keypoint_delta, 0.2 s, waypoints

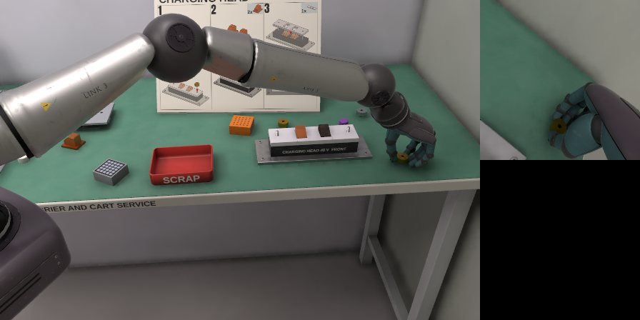R 325 555 757, 0 99 13, 97 -2 22, 17, tips 15 30 124, 21 62 125, 4 63 126, -13 57 121, -28 59 109. Base. Camera 572, -2 59 81, 100 4 0

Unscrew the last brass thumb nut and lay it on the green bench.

R500501500514500503485501497t500507498i500496498m500498498r500501500l500501500 B500500500
